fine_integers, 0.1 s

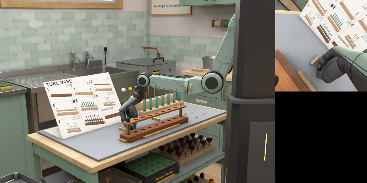R 292 521 34, -10 -18 -98, 49 85 -21, 8, tips 20 41 148, 31 67 149, 8 71 149, -13 48 76. Base. Camera -1382 484 592, 98 0 -22, 0 -100 -1
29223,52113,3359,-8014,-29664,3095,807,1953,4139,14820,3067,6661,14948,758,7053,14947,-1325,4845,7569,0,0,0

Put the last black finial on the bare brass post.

29225,52128,5344,-8014,-29663,3100,0,2056,5530,14392,2935,6054,14711,719,6181,14677,-1325,4845,7269,-5,0,1
